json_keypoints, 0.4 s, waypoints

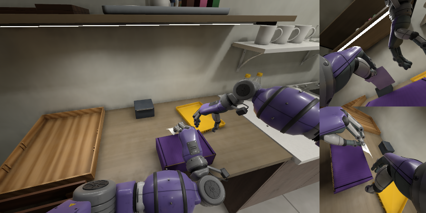R 517 -223 133, -3 -4 -100, 54 84 -5, 56, tips 15 12 124, 21 82 126, 4 83 125, -12 83 122. L 475 -106 163, 90 19 -39, -37 -12 -92, 0, tips 15 -40 124, 22 -50 125, 4 -51 125, -12 -47 122. Base. Camera 106 -3 532, 82 -3 -57, -4 -100 0
{"right": {"points": [520.0, -217.8, 252.9, 496.2, -254.6, 134.9, 537.1, -190.9, 131.2], "thumb": [15.1, 11.5, 124.4], "index": [21.2, 82.2, 125.5], "middle": [4.2, 82.6, 125.5], "ring": [-12.2, 82.7, 121.5]}, "left": {"points": [367.2, -129.7, 209.4, 471.4, -107.5, 153.3, 478.9, -105.2, 171.7], "thumb": [15.4, -40.2, 124.0], "index": [22.2, -49.9, 125.4], "middle": [3.8, -50.6, 125.4], "ring": [-12.3, -46.6, 121.8]}, "base": [0.0, 0.0, 0.000]}

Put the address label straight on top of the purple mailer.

{"right": {"points": [519.9, -217.9, 253.3, 496.0, -254.9, 135.3, 537.3, -190.8, 131.6], "thumb": [15.3, 11.3, 124.4], "index": [21.2, 82.0, 125.5], "middle": [4.1, 82.6, 125.5], "ring": [-12.3, 82.6, 121.5]}, "left": {"points": [331.5, -153.6, 205.1, 436.5, -131.2, 150.6, 443.7, -128.8, 169.1], "thumb": [17.1, -58.9, 116.1], "index": [19.7, -36.9, 119.5], "middle": [4.6, -42.9, 121.4], "ring": [-12.3, -46.5, 121.8]}, "base": [0.0, -0.1, 0.000]}
